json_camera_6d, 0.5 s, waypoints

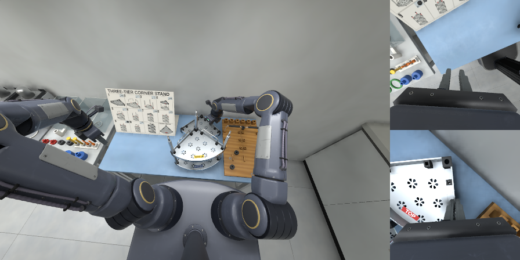R 115 -48 927, -11 43 90, 77 -53 35, 3. L -447 51 629, 0 55 84, 82 48 -31, 20. Base. Camera 785, 0 -55 -84
{"right": {"position": [0.115, -0.048, 0.927], "rotation": [-0.627, -0.729, 0.273, 0.771, -0.532, 0.351], "gripper": 0.003}, "left": {"position": [-0.447, 0.051, 0.629], "rotation": [0.572, -0.685, 0.451, 0.820, 0.479, -0.312], "gripper": 0.020}, "base": [0.000, 0.000, 0.000]}

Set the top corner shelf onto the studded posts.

{"right": {"position": [0.115, -0.150, 0.771], "rotation": [-0.627, -0.730, 0.271, 0.771, -0.532, 0.350], "gripper": 0.000}, "left": {"position": [-0.447, 0.051, 0.629], "rotation": [0.574, -0.685, 0.450, 0.819, 0.481, -0.313], "gripper": 0.020}, "base": [0.000, 0.000, 0.000]}
